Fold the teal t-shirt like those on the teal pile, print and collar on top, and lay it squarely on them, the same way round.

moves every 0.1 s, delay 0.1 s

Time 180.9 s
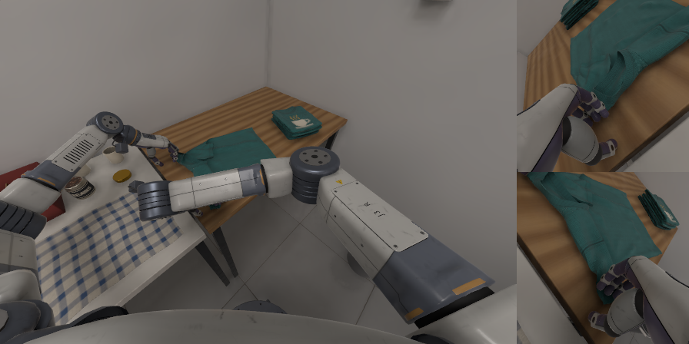C549 R457626325500600500536500593034t515522624i521571626m504571625r487571622l472573610e530572312 L407626376500600500418500443035t515478624i521429625m504427625r487429622l473427609e377582284 E504548

R494479503500488500500 L474498484499498500500
R500470507500486500500t500496500i500504500m500504500r500504500l500504500 L477494485499496500500
R507463513500483500500e523472511 L481484488500493500500
R512460516500481501500t500495500i500504500m500505500r500505500l500505500 L486474491500491500500
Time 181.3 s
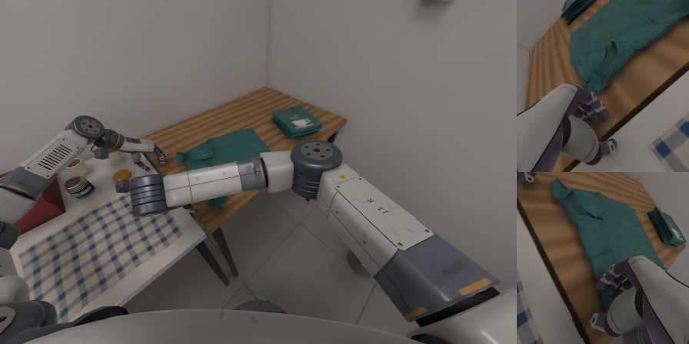C549 R454619325501600500521500598036t515521624i521573626m504572625r487573622l472575610e531568314 L397625369500600500419500441034t515478624i521429625m504429625r487429622l473427609e372579277 E504548

R516460519500480501500t500496500i500504500m500504500r500504500l500504500 L493461497500488500500e490479489
R519464520500480500500t500495500i500504500m500505500r500505500l500505500 L500452502500486500500e493479495
R521470522500480500500t500495500i500505500m500505500r500504500l500504500 L506448507500485500500e498486502
R523475523500480500500t500495500i500504500m500504500r500504500l500504500e543482504 L509450509500485500500e501490507
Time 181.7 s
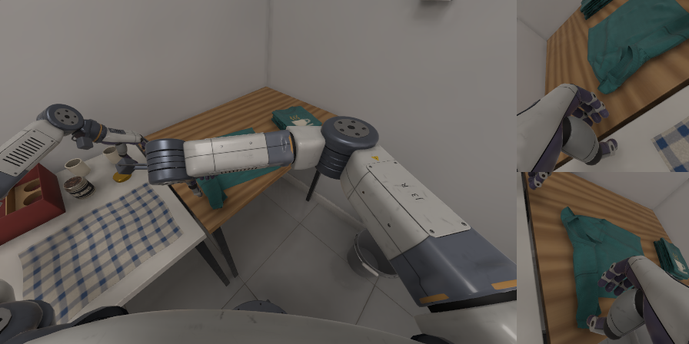C549 R459604332500600500494500600047t515516624i521578626m504578625r487579622l472581610e544557318 L394611368500600500429500429034t515478624i521429625m504429625r487429622l473427609e368572272 E504548

R525480523500480500500i500504500m500503500r500503500l500503500e546486502 L512455510500485500500
R525485521500481500500e541492500 L511462508500486500500
R517492513500488501500e528497499 L508476505500491500500
Re513499499 Li500501500
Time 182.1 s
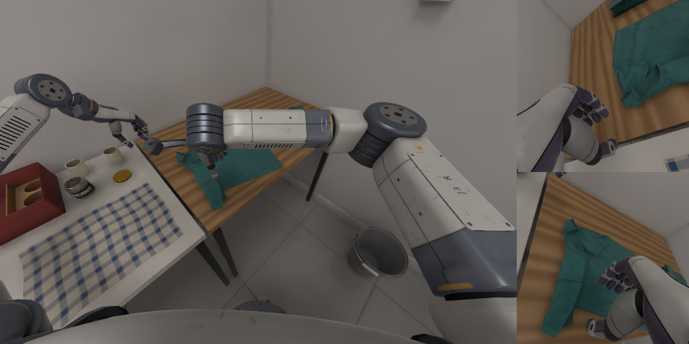C549 R469596341501600500467500595056t514511624i521583626m504582625r487583622l472585610e561552319 L398593371500600500445500416034t515478624i521429625m504429625r487429622l473427609e369568275 E504548

R500500501500499500500
hold
hold
R501501500
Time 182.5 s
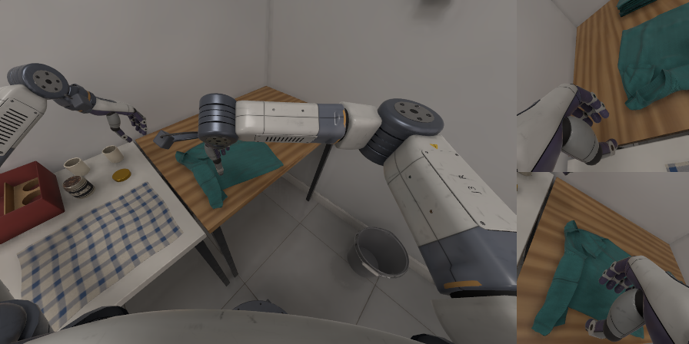C549 R471594342500600500463500593057t514511624i521583626m504583625r487583622l472585610e564551319 L399590371500600500448500415034t515478624i521429625m504429625r487429622l473427609e369568277 E504548

R502501500 L503500501 B500500501
R503501501500501500500 L504500503 B500500503
R504500501 L505500504500501500500 B500500505
R506500502500502500500 L507500505500502500500 B500500507
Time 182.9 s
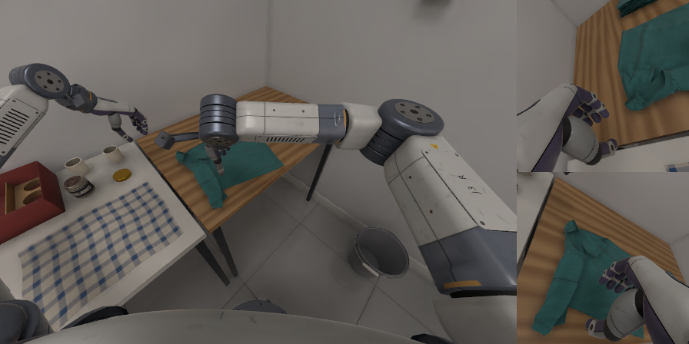C549 R471594343500600500463500593057t514511624i521583626m504583625r487583622l472585610e564551319 L399590372500600500448500415034t515478624i521430625m504429625r487429622l473427609e369568277 E504548

R508500502500502500500 L510500506500502500500 B500500509
R509500502500502500500 L512500508500502500500 B500500510
R511500502499503500500 L513500509500502500500 B500500512
R512500502499503500500 L515501509500503500500 B500500513
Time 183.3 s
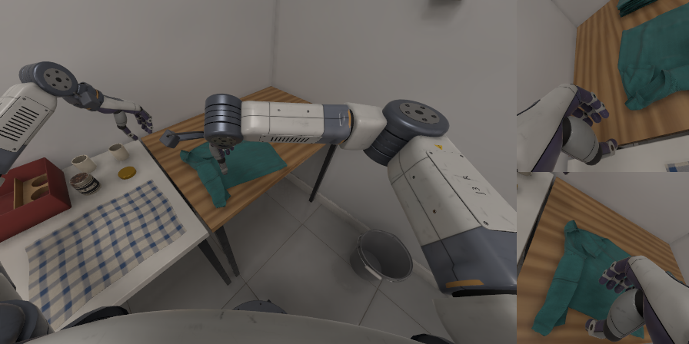C549 R474594343500600501466500594057t514511624i521583626m504583625r487583622l472585610e567551318 L403590374500600500445500416034t515478624i521430625m504429625r487429622l473427609e371569281 E504548

R514500503500503500500 L517500510500503500500 B500500515
R515500503500503500500 L519500511500504500500 B500500516
R516500503500504500500 L521500512500504500500 B500500517
R517500503500504500500 L523501512500504500500 B500500518
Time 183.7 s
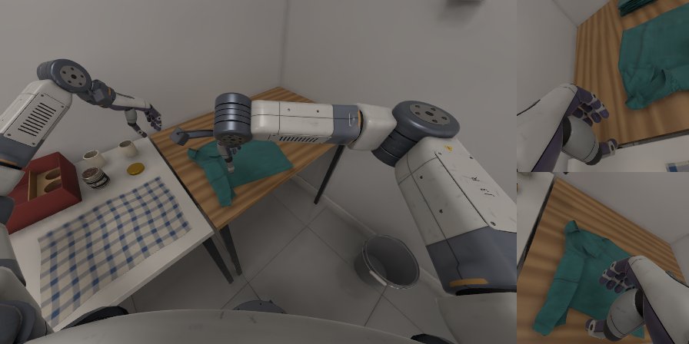C549 R479594344500600500470500595057t514511624i521583626m504583625r487583622l472585610e571551318 L409590378500600500442500419034t515478624i521430625m504429625r487429622l473427609e375570286 E504548

R518500502500504500500 L524500513500504500500 B500500519
R519500502500504500500 L525500513500504500500 B500500521
R520500502500505500500 L526500513500505500500 B500500522
R522500502500505499500 L528500513500505500500 B500500522
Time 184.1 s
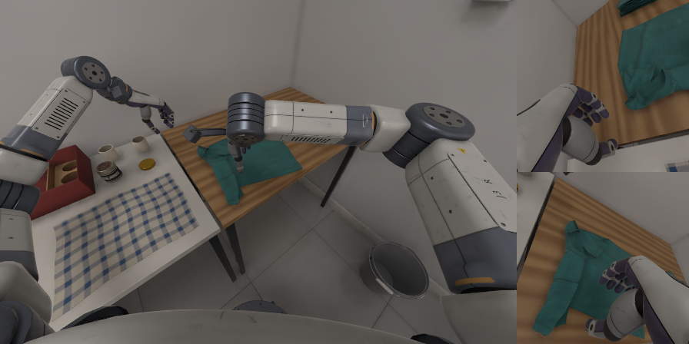C549 R486594345500600500475500597057t514511624i521583626m504583625r487583622l472585610e576552317 L419590383500600500437500422034t515478624i521430625m504429625r487429622l473427609e380571294 E504548

R522500501500505499500e518496495 L528500513500505500500 B500500522
R522500501500505500500 L530500513500505500500e517497517 B500500523
R523500501500505500500 L531499512500505500500 B500500524
R523500501500505500500 L532499512500505500500 B500500525
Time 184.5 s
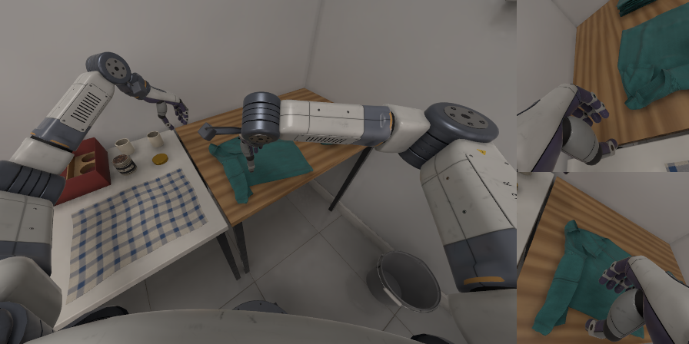C549 R495594346500600500482500598057t514511624i521583626m504583625r487583622l472585610e583551315 L430590389500600500432500427034t515478624i521430625m504429625r487429622l473427609e387571301 E504548

R523501500500505500500 L532500512500505500500 B500500525
R523500500500506500500 L531501511500505500500 B500500524
R524500499500506500500 L532501511501506500500 B500500525
R523500498500505500500 L532500510501505500500 B500500525
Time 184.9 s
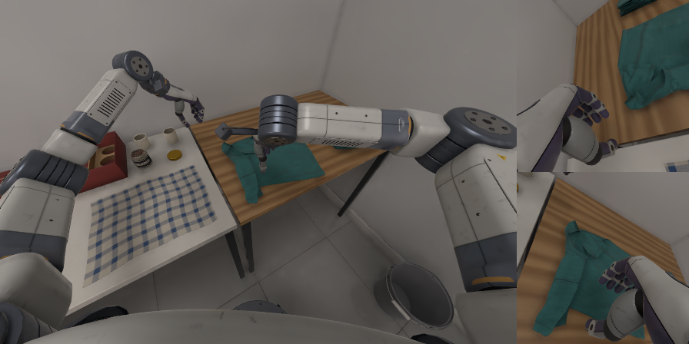C549 R504594346500600500489500599057t514511624i521583626m504583625r487583622l472585610e590552312 L443590393500600499427500432034t515478624i521430625m504429625r487429622l473427609e396571308 E504548

R522500498500505500500 L532499509500505500500 B500500524
R523500498499505500500 L532500508500505500500 B500500523
R522500498499505500500 L531500508500505500500 B500500523
R522500497500505500500 L531500507500505500500 B500500523
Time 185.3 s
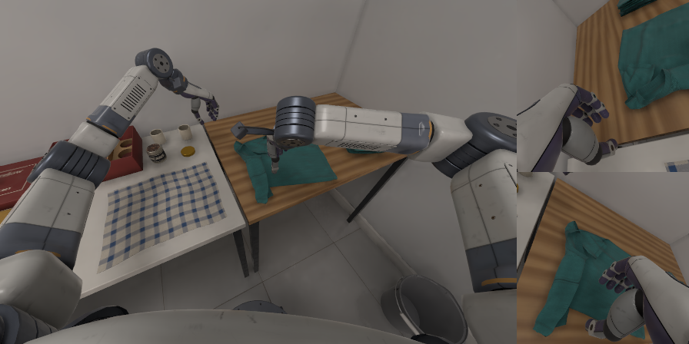C549 R514594345500600500497500600057t515511624i521583626m504583625r487583622l472585610e598552309 L455590397500600500422500437034t515478624i521430625m504429625r487429622l473427609e404570314 E504548

R520500497500505499500 L530500506500505500500 B500500522
R520500497500505499500 L529500505500505500500 B500500521
R518500497500504500500 L527500505500504500500 B500500520
R518500497500504500500 L526500504500504500500 B500500519
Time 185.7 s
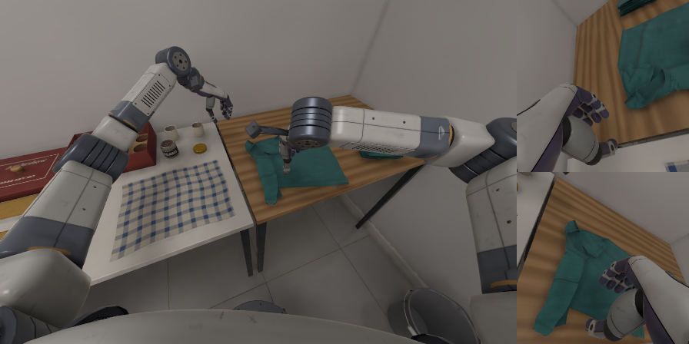C549 R522594344500600500504500600057t515511624i521583626m504583625r487583622l472585610e603553306 L467590400500600500418500443034t515478624i521430625m504429625r487429622l473427609e414569319 E504548

R517500496500504500500e513497491 L524500504500504500500 B500500518
R515500496500504500500 L522500503500504500500 B500500516
R514500497500503500500 L521499503501503500500 B500500515
R513501497500503500500 L520500502501503500500 B500500514
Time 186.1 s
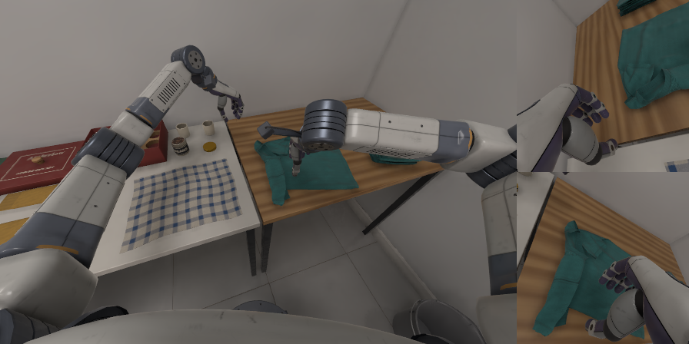C549 R529595343500600500509500600057t515511624i521583626m504583625r487583622l472585610e609553302 L477591401500600499415500447034t515478624i521430625m504429625r487429622l473427609e421568322 E504548

R512500497 L517500502500502500500 B500500512
R510500497500502500500 L515501501500502500500 B500500511
R508500498500502500500 L512500501500502500500 B500500509
R507500498500502500500 L510500501500502500500 B500500508
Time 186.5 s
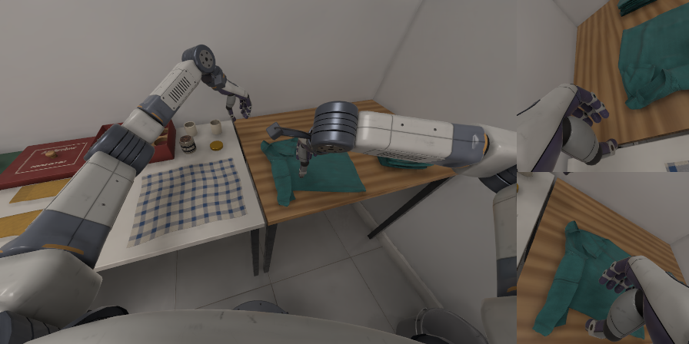C549 R533595342500600500512500599057t515511624i521583626m504583625r487583622l472585610e612553299 L484591402500600500413500450034t515478624i521430625m504429625r487429622l473427609e427567324 E504548

R505500499 L508500501 B500500506
R504500499499501500500 L506500500500501500500 B500500504
L504500500 B500500502
hold
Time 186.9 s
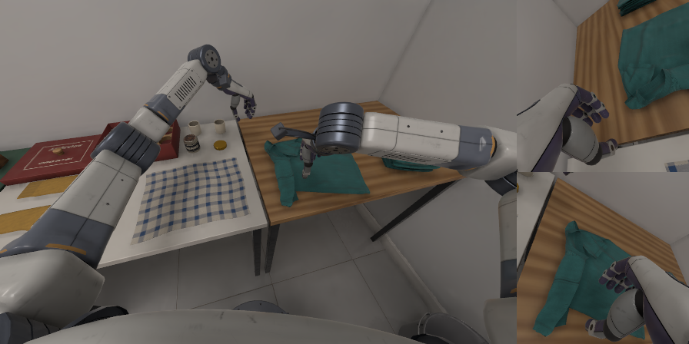C549 R535595341500600500514500599057t515511624i521583626m504583625r487583622l472585610e614553298 L487591402500600500412500452034t515478624i521430625m504429625r487429622l473427609e430567324 E504548

hold
hold
R500504506500499500500
R501509512501498500500
R501515518501497500500
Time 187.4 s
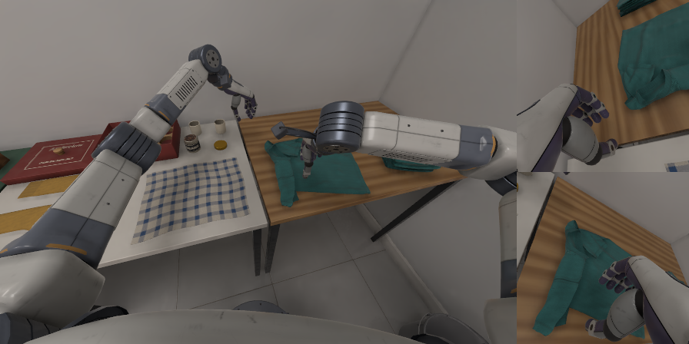C549 R536595342500600500514500599057t514511624i521583626m504583625r487583622l472585610e614553298 L488591402500600500412500452034t515478624i521430625m504429625r487429622l473427609e430567324 E504548

R501519523501497500500
R500522526501496500500
R499525528501496500500
R497527529501495500500
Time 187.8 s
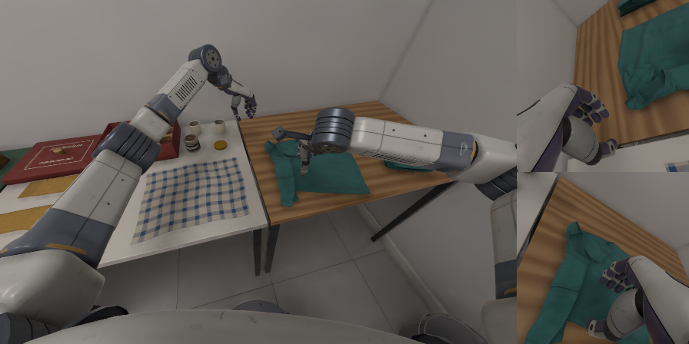C549 R536602351500600501510499600057t514511624i521583626m504583625r487583622l472585610e613558299 L488591402500600500412500452034t515478624i521430625m504429625r487429622l473427609e430567324 E504548

R495529530501495500500e492512506
R494529530501495500500e490512507
R493529528501495500500e488512508
R494528522501495500500
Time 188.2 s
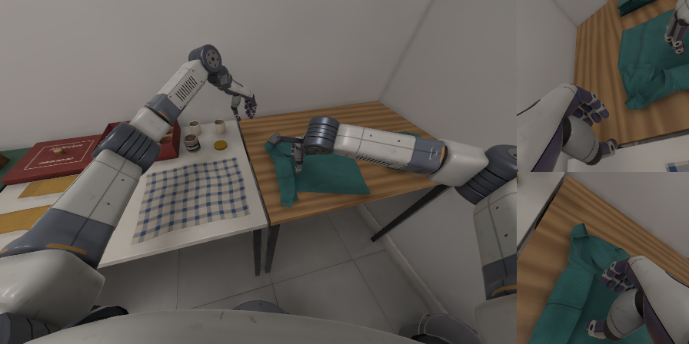C549 R534613362500600501503499600057t514511624i521583626m504583625r487583622l472585610e610563301 L488591402500600500412500452034t515478624i521430625m504429625r487429622l473427609e430567324 E504548

R496526515501496500500
R496523507501497500500
R495519502500498501500
R493512499
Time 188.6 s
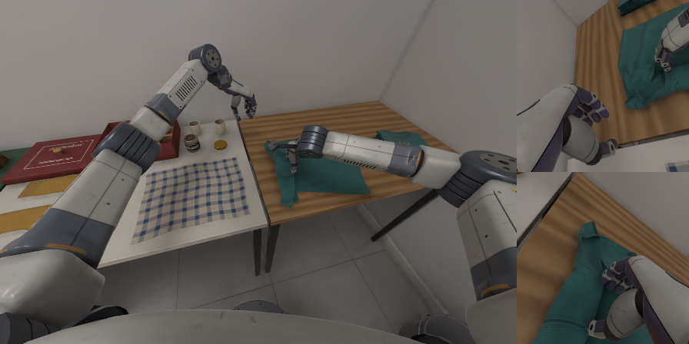C549 R532624369500600502497498600057t514511624i521583626m504583625r487583622l472585610e606568303 L488590402500600500412500452034t515478624i521430625m504429625r487429622l473427609e430566324 E504548

R491505499500499500500
R486501499
R482500499
R478500499
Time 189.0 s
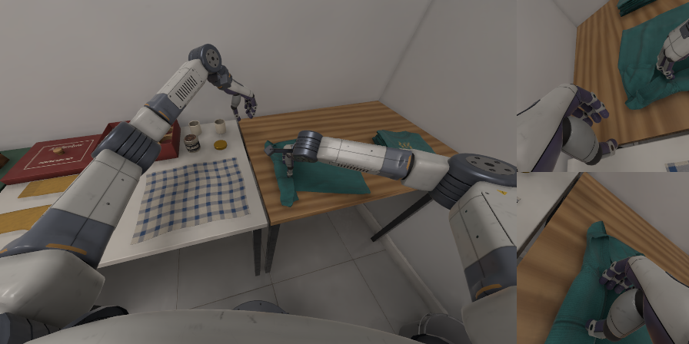C549 R529627369500600501496499600057t514511624i521583626m504583625r487583622l472585610e604570304 L488590402500600500412500452034t515478624i521430625m504429625r487429622l473427609e430566324 E504548

R476500499e483499510
R474500498e480499511
R472500498e478501511
R473500498e478502510
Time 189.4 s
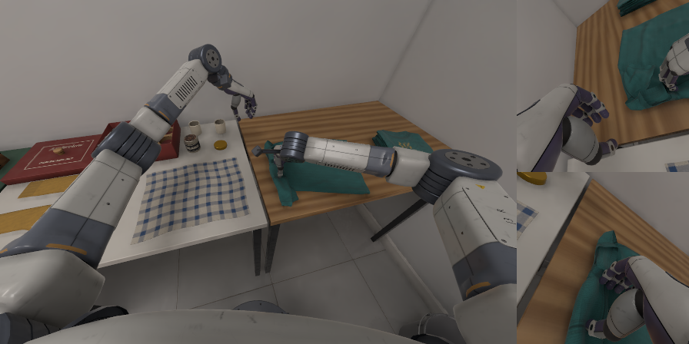C549 R519627368500600502496498600057t514511624i521583626m504583625r487583622l472585610e597570308 L488591402500600500412500452034t515478624i521430625m504429625r487429622l473427609e430566324 E504548

R472500498i500499500e477501510
R473500498
R475500499
R477500499
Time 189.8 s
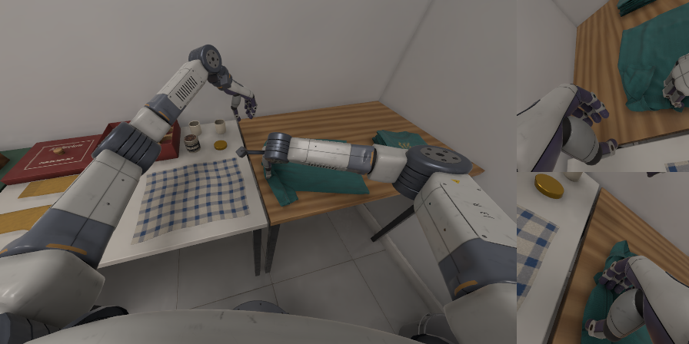C549 R508627367500600501496499600057t515511624i521583626m504583625r487583622l472585610e588571312 L488591402500600500412500452034t515478624i521430625m504429625r487429622l473427609e430567324 E504548

R480499499
R484493499
R488485500
R497472500
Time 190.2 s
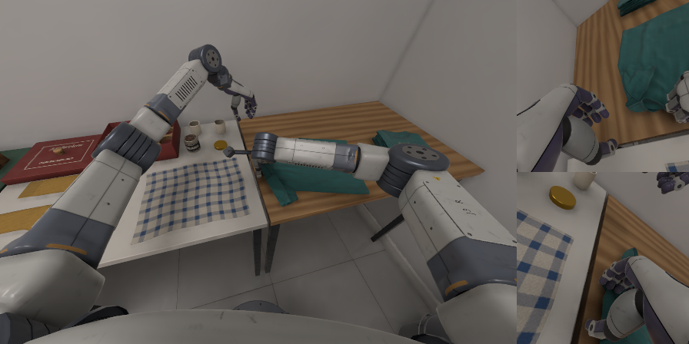C549 R500626367500600501496499600057t515511624i521583626m504583625r487583622l472585610e581571314 L488591402500600500412500452034t515478624i521430625m504429625r487429622l473427609e430567324 E504548

R507462500e508478501
R519456501e518473498
R528456500
R536461500
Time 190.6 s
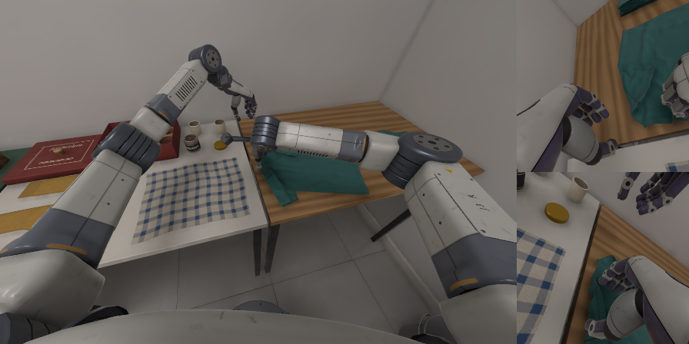C549 R502613367500600502496498600057t515511624i521583626m504583625r487583622l472585610e583564315 L488591402500600500412500452034t515478624i521430625m504429625r487429622l473427609e430567324 E504548

R539467501
R528481501
R512492500
R501499500500500500500
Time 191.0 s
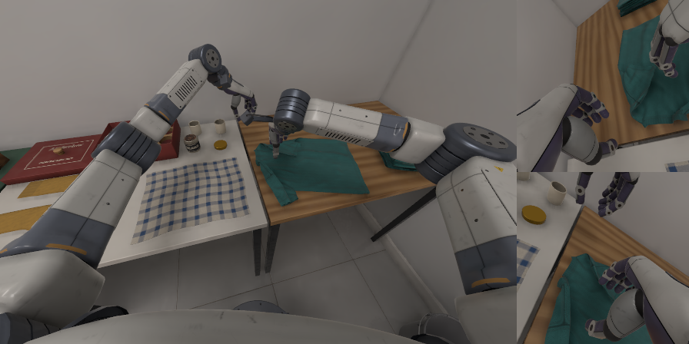C549 R515599367500600502496498600057t515511624i521583626m504583625r487583622l472585610e594558311 L488590402500600500412500452034t515478624i521430625m504429625r487429622l473427609e430566324 E504548

hold
hold
R502508498
R505516496
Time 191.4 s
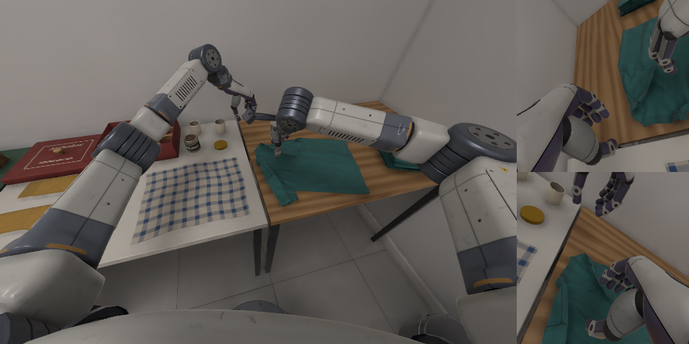C549 R516599367500600502496498600057t515511624i521583626m504583625r487583622l472585610e595558310 L488591402500600500412500452034t515478624i521430625m504429625r487429622l473427609e430566324 E504548

R507525493
R509529493e510511494
R509534492
R509536491
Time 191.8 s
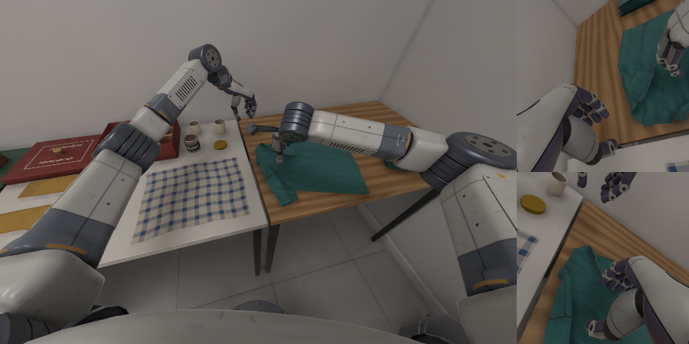C549 R518608365500600502496498600057t515511624i521583626m504583625r487583622l472585610e598562309 L488591402500600500412500452034t515478624i521430625m504429625r487429622l473427609e430566324 E504548

R508537491
R506534493
R502527496
R498521497
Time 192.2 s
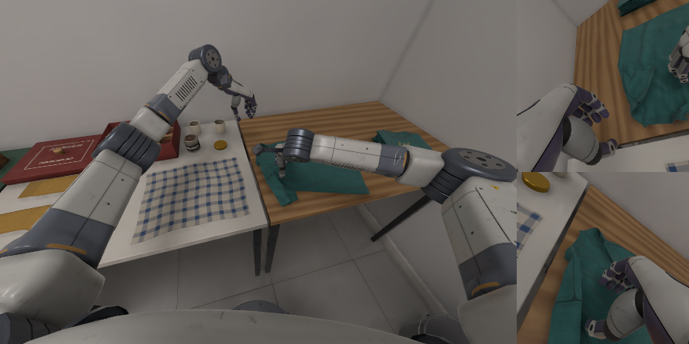C549 R521622362500600502496498600057t515511624i521583626m504583625r487583622l472585610e601569306 L488591402500600500412500452034t515478624i521430625m504429625r487429622l473427609e430567324 E504548

R493513498
R489505498e491500505
R484500498
R479499497
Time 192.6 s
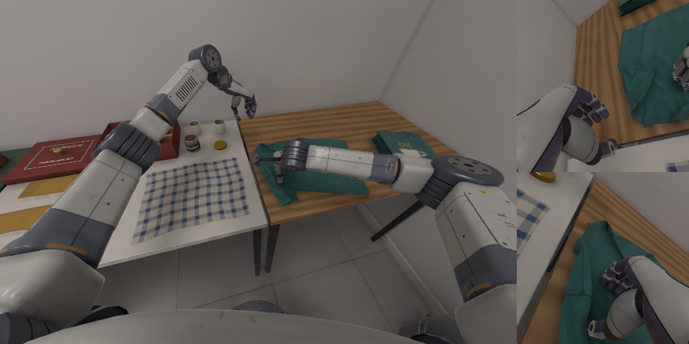C549 R519628361500600502496498600057t515511624i521583626m504583625r487583622l472585610e599572306 L488591402500600500412500452034t515478624i521430625m504429625r487429622l473427609e430567324 E504548

R477500497
R475500496
R475500496
R475500496
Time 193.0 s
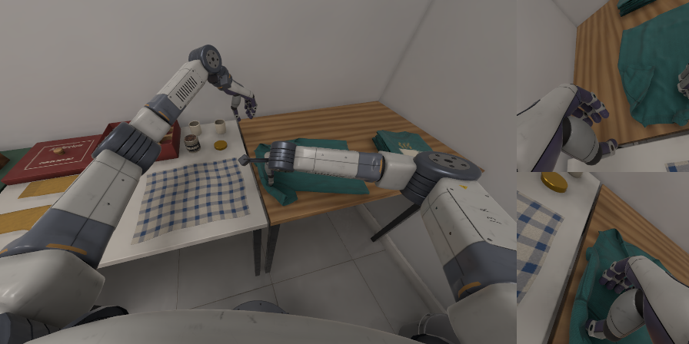C549 R511627360500600502496498600057t515511624i521583626m504583625r487583622l472585610e592573310 L488591402500600500412500452034t515478624i521430625m504429625r487429622l473427609e430567324 E504548

R476500497e479500508
R478500497e481499507
R480500497e482499506
R482499497
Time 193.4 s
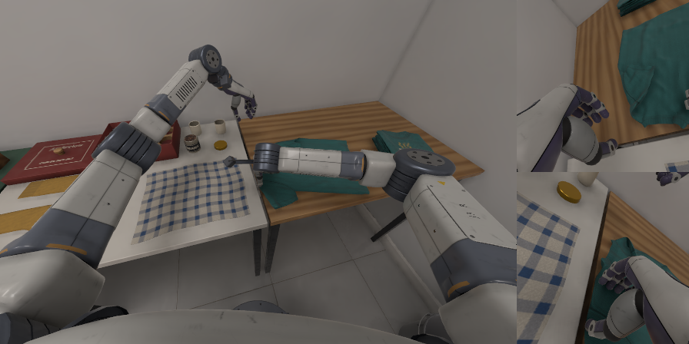C549 R501627358500600502496498600057t515511624i521583626m504583625r487583622l472585610e584574313 L488591402500600500412500452034t515478624i521430625m504429625r487429622l473427609e430567324 E504548

R486493498
R491485498
R498473499
R504466500
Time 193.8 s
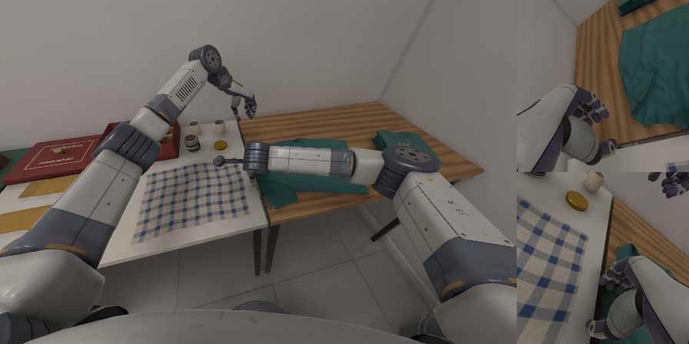C549 R495625357500600502496498600057t515511624i521583626m504583625r487583622l472585610e579573315 L488591402500600500412500452034t515478624i521430625m504429625r487429622l473427609e430567324 E504548

R505474501
hold
hold
hold
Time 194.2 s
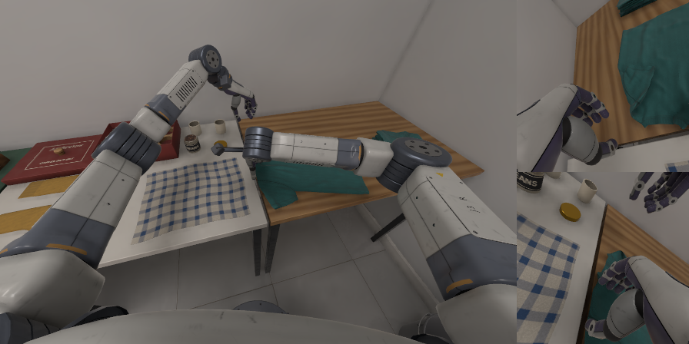C549 R496615357500600502496498600057t515511624i521583626m504583625r487583622l472585610e580569315 L488591402500600500412500452034t515478624i521430625m504429625r487429622l473427609e430567324 E504548

R506496503t501503500i500499500m500499500r500499500l501499500 L501500500t500501500i500499500m500499500r500499500l500499500
R513492505t501508500i500496500m500498500r500497500l501497500 L503499499500499500500
R520489507t500503500i500499500m500499500e517491496 L504499499
R523488508500501500500t500508499i500496499m500497499r500497500l500497500e520489495 L505500500500498500500
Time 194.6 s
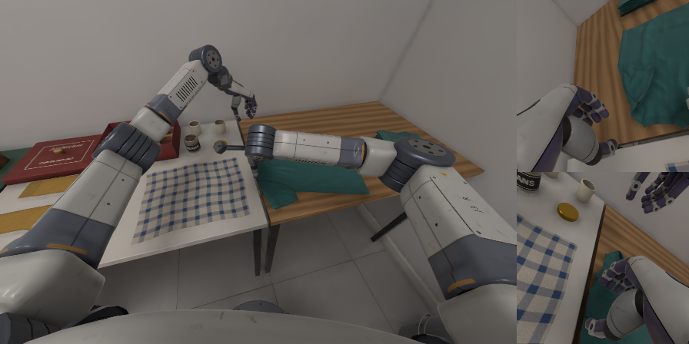C549 R499614358500600502496498600053t515514624i521581626m504582625r487582622l473584610e582568315 L488591402500600500412500452035t515478624i521429625m504428625r487428622l473426609e430567324 E504548

R526486510t500502500i500498500m500499500r500498500 L506500500500498500500
R528486511t500507499i500495500m500498500r500497500l500497499 L507500500500497500500
R531487512t500500501i500499500 L509499499500497500500
R533488513500501500500t500506500i500496500m500497500r500497500l500497500 L510500499500497500500
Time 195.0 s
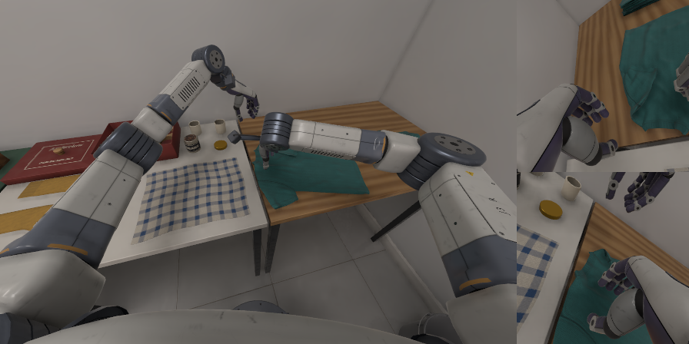C549 R509609362500600502497498600045t515519624i521578625m504580625r487579622l473580610e590564312 L490591402500600500414500449035t515478624i521429625m504428625r487428622l473426609e431567324 E504548

R535489515t500499500i500499500m500499500 L512500499500496500500
R538491517500502500500t500505499i500495500m500498500r500497500l500497500 L513501499500495500500
R540493518t500498500i500498500m500496500e525494486 L516502500500494500500
R542493520500502500500t500503500i500498500m500499500r500496500l500497500e522493487 L518503500500493500500
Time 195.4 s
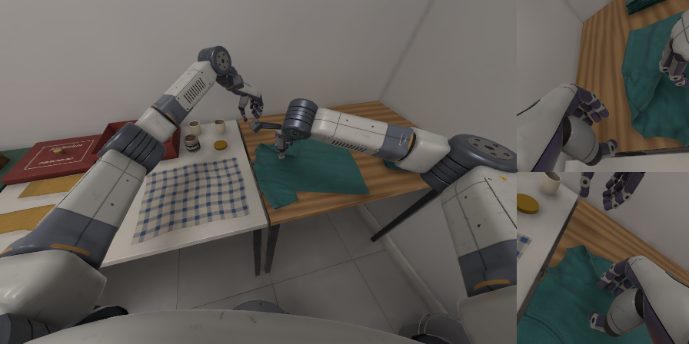C549 R522604368500600502498498600039t515522624i521574625m504578625r487576622l473577609e599562308 L495591402500600500417500445035t515478624i521429625m504428625r487428622l473426609e433567325 E504548

R542493521t500499500i500499500m500496500 L521504500500492500500
R542494522500502500500t500503500i500498500m500499500r500497500l500497500 L522506500500491500500
R543495523t500508498i500495499m500498499r500498500 L523506500500490500500
R544496524500502500500t500502500i500497500m500495500r500497500l500497500 L524507499500491500500
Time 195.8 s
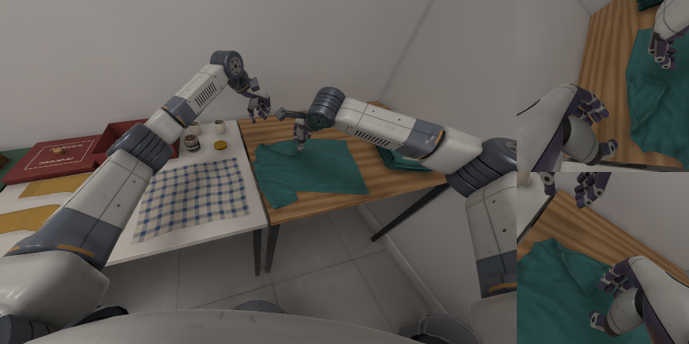C549 R539602376500600502500498600035t515523624i521572625m504574625r487572622l473574609e608560303 L503592402500600500423500436035t515478624i521429625m504428625r487428622l473426609e437568325 E504548

R544497524 L525507499501491500500
R544498525500502500500t500499501i500498500r500497500l500497500e509497493 L526508499501491500500
R544500524t500499500i500499500m500501500e508498493 L525509499500491500500
R543501524501502500500t500505499i500497499m500500499e506499495 L525509498500491500500
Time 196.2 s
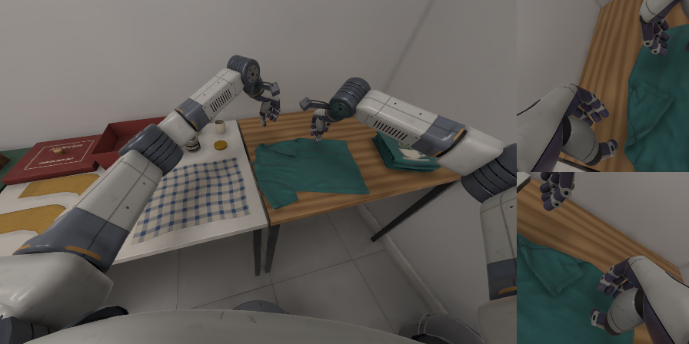C549 R556601386500600501502499600028t515526624i521568625m504569625r487569622l473571609e612560299 L513595402500600500432500426035t515478624i521429625m504428625r487428622l473426609e443568326 E504548

R542504524t500501500i500499500m500497500e503500498 L525509498500491499500
R542505525t500504500i500498500m500498500 L525511497501492499500
R540505524500501500500t501509498i500496499m500497500 L524510498501492500500
R538507523t500498500i500501500m500501500 L524512496501493500500
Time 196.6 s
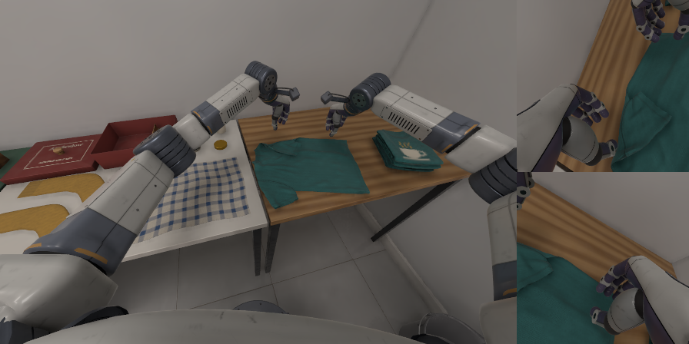C549 R573601396500600502504498600024t515529624i521566625m504568625r487568622l473570609e614559298 L523598401501600500442501419035t515478624i521429625m504428625r487428622l473426609e450569325 E504548

R534507522501502499500t500496501i500502501m500499501 L522513496501493500500
R531508521 L520514496501494500500e514501498
R527509519m500499500 L518514496500494500500e512496498
R525511517500501500500 L516513496500494499500e509495499
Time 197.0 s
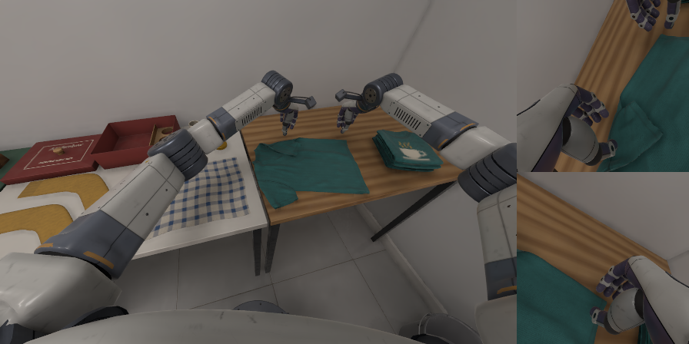C549 R587604405500600502506498600025t515528624i521567626m504567626r487568622l473570609e611561300 L532604399500600501450501414035t515478624i521429625m504428625r487428622l473426609e457570324 E504548

R521514515 L514515496501495499500e507496500
R518516513501502500500 L511516497501496500500e506498499
R515516512 L509515497500497500500e507499499
R512514510 L508513497500497500500e505500498
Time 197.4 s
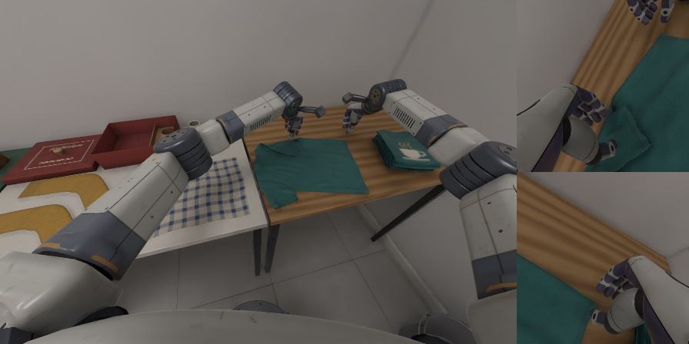C549 R596610411500600502507498600025t515527624i521567626m504567625r487568622l473570609e605563304 L537610398501600502456502410035t515478624i521429625m504428625r487428622l473426609e460569324 E504548

R507509506 L505508497e503501499
L502503499
hold
hold
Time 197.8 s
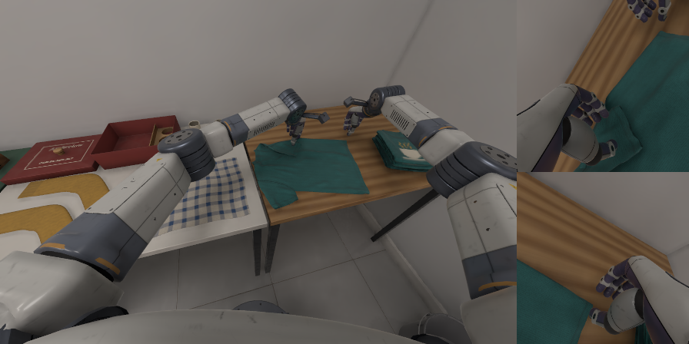C549 R600614414500600502508498600025t515527624i521567626m504567625r487568622l473570609e602565306 L539613397501600502459502409035t515478624i521429625m504428625r487428622l473426609e462569324 E504548

R501500500
R501503500 L500502500
R500507499 L500506500e498498500
R499511498 L500510500e499499500
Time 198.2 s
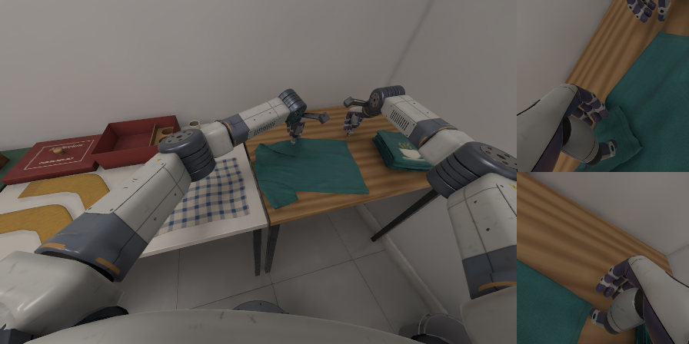C549 R600614414500600502508498600025t515527624i521567626m504567625r487568622l473570609e602565306 L540614397501600502458502409035t515478624i521429625m504428625r487428622l473426609e462569324 E504548

R499515498 L500513501e499500499
R499518498 L500515501e501503499
R499519497 L500516501e501506498
R499518497501500500500 L500516501501500499500e500508499
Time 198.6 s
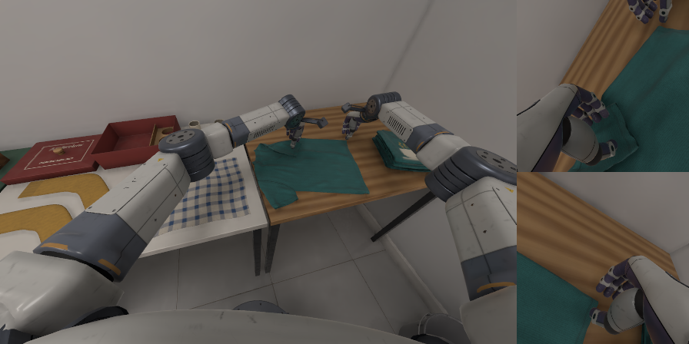C549 R599619413500600502508498600025t515527624i521567626m504567625r487568622l473570609e603568305 L540618397501600502458502409035t515478624i521429625m504428625r487428622l473426609e462569324 E504548

R500518497 L500516500
R500517497 L500514500
R499514498 L500512500
R499510499 L500509500
